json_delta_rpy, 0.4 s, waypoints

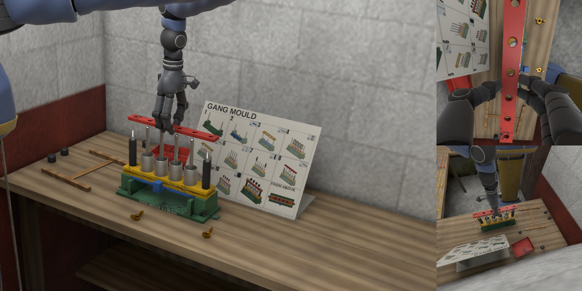R 651 -237 259, 0 -1 -100, -99 -11 0, 26, tips 0 -24 176, 15 24 178, -15 24 178. Base. Camera -564 -1238 860, 76 52 -39, 58 -81 6

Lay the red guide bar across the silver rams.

{"arm": {"position": {"x": -15.1, "y": -1.5, "z": -9.2}, "grip": 0.07, "thumb": {"thumb_x": 0.0, "thumb_y": 24.2, "thumb_z": -10.8}, "index": {"index_x": 0.0, "index_y": -20.0, "index_z": -7.2}, "middle": {"middle_x": 0.0, "middle_y": -19.8, "middle_z": -7.1}}, "base": {"forward": 0.0, "left": 0.1, "turn_left": 0.0}}
